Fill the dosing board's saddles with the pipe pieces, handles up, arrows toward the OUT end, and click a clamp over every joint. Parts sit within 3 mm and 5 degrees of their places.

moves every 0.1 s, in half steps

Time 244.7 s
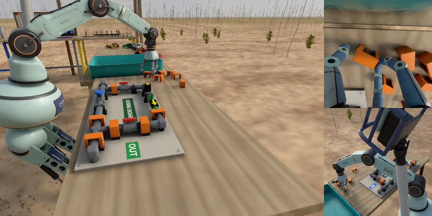C526 R480588567500600500596500474047t500423647i508505647m492505647e416488521

Rt500515500i496497500m504497500
Rt500513499
Rt500511500
R500496500t500512500i489495494m511494494
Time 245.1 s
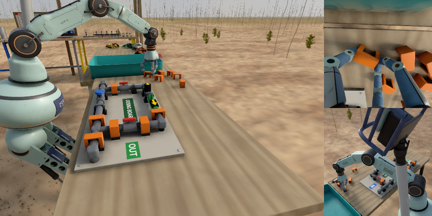C526 R480588567500600500596500474035t500439647i507503648m493503648e416488521

R498490499t500528497i472484477m528484476
R498474496t500542491i461477457m540477456
R492454491500498500500t500547487i459476449m542476448
R478434474500494500500t500547487i458476449m542475449
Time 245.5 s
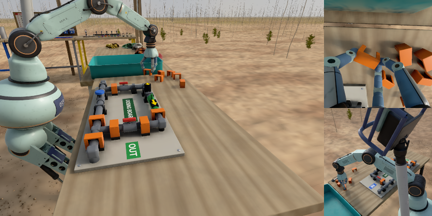C526 R479582566500600500597500474030t500443646i505503647m495503647e415484519

R463422454500490500500i458475450
R450426432500488500500
R438436418499484502500
R430450409499482502500
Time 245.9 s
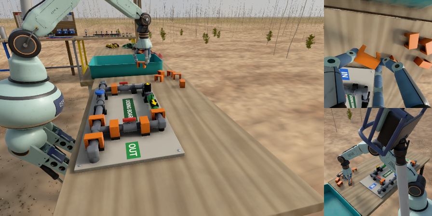C526 R469567553500600500599500483029t500444646i505504647m495504647e404463509

R427462406499482502500
R423472402499480502500
R422480399499480502500
R422488399499480502500
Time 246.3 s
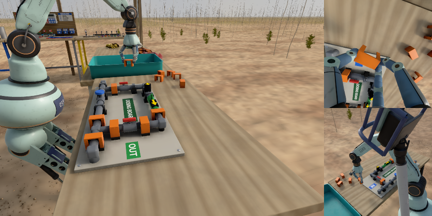C526 R453560532501600501600499498029t500444646i505504647m495504647e390447495

R424494401499480502500
R424502401499480502500
R425510402499480502500
R427520406497480503500
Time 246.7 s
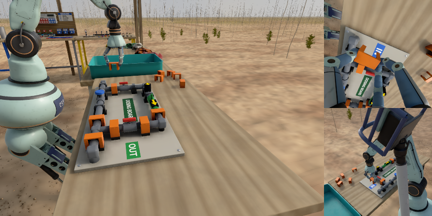C526 R436560511501600501599499513029t500444646i505504647m495504647e376439485

R434532414497482503500
R451540436499488502500
R471544460497492500500
R487538484
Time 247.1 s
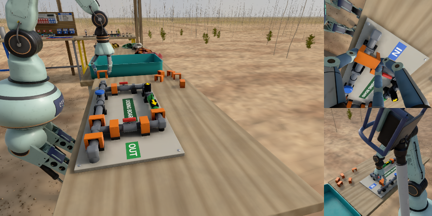C526 R425568496500600500597500523029t500444646i505504647m495504647e372437481

R498526496
R500512500500500500500
hold
R500500500
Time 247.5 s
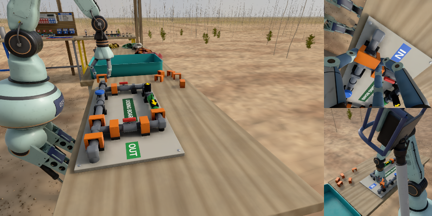C526 R424572496500600500597500523029t500444646i505504647m495504647e375438482

hold
hold
hold
R500504500500502500500
R500510500500502497500
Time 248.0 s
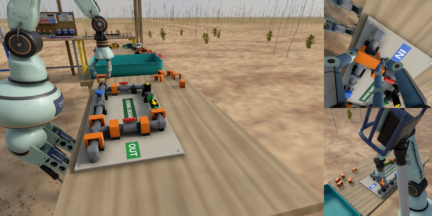C526 R424572496500600500597500523029t500444646i505504647m495504647e375438482

R500514500
R500516500
R500522500
R500528500
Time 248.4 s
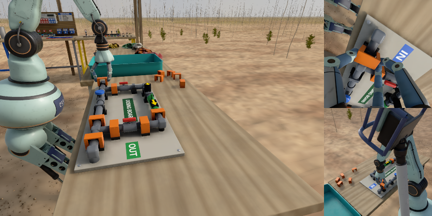C526 R424577496501600500597499522029t500444646i505504647m495504647e378440483

R500532500
R500536500
R500538500
R502536501
